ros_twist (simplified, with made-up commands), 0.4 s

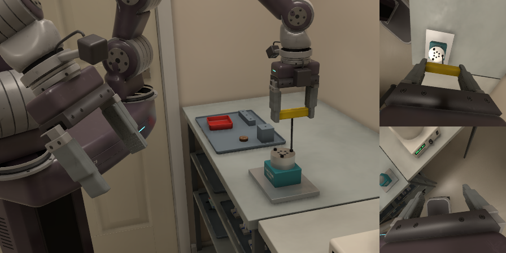R 322 -245 280, 47 11 -87, 8 -99 -8, 94. L 462 239 183, -1 0 -100, 81 58 -1, 75. Base. Camera 601 -594 503, -41 83 -38, 91 41 -7

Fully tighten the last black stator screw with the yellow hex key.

right_twist: {linear: {x: 0.000, y: -0.001, z: 0.000}, angular: {x: 0.00, y: 0.00, z: 0.00}}
right_gripper: {position: 0.094}
left_twist: {linear: {x: 0.007, y: 0.003, z: -0.002}, angular: {x: 0.00, y: -0.01, z: -1.56}}
left_gripper: {position: 0.065}
cmd_vel: {linear: {x: 0.000, y: 0.000}, angular: {z: 0.000}}
